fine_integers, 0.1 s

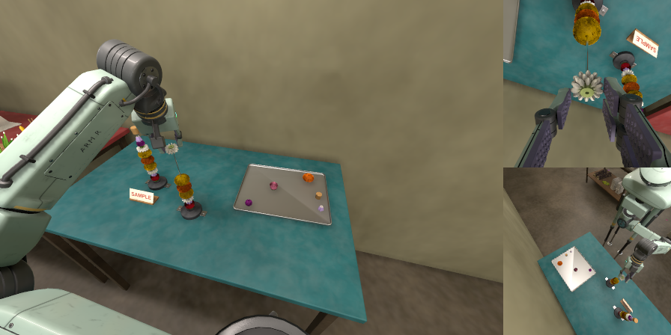R 668 302 312, 46 20 -87, -41 91 0, 36. Base. Head 8 39. Camera 241 11 598, 77 10 -63, 13 -99 0
66765,30220,31223,-5495,25698,1437,3636,0,0,0,1329,6850

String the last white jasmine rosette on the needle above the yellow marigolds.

66765,30220,30523,-5504,25697,1443,3585,-8,1,0,1345,6849
